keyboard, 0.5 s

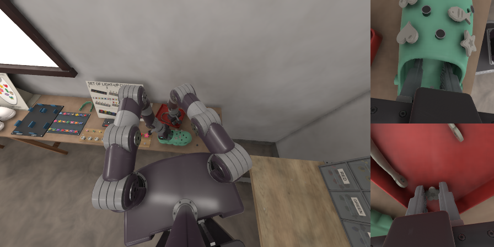R -81 868 493, -1 100 0, 76 1 65, 23. L -104 841 353, 42 91 -3, -8 0 -100, 30. Base. Head -13 61. Camera 893, 0 88 48, 100 0 0

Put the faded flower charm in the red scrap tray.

R> z11
